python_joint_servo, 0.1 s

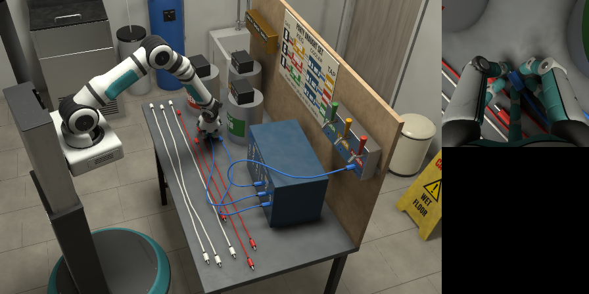R joints 1 58 94 58 27 63, 654 91 24, 20 38 -90, -40 -81 -43, 32, tips 0 -25 146, 23 -7 146, 15 19 146, -14 18 146, -23 -8 146. Torso joints 753. Base. Camera -191 -1344 1452, 39 62 -68, 85 -53 0
arm.servo_j([0.012, 1.015, 1.648, 1.020, 0.472, 1.093])
arm.gripper.move(0.032)
arm.move_thumb(0.000, -0.025, 0.146)
arm.move_index(0.023, -0.007, 0.146)
arm.move_middle(0.015, 0.019, 0.146)
arm.move_ring(-0.014, 0.018, 0.146)
arm.move_little(-0.023, -0.008, 0.146)
torso.move(0.753)
base.move(0.000, 0.000, 0.000)

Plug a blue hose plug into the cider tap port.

arm.servo_j([0.071, 1.029, 1.681, 1.304, 0.565, 0.765])
arm.gripper.move(0.031)
arm.move_ring(-0.013, 0.018, 0.146)
arm.move_little(-0.023, -0.008, 0.145)
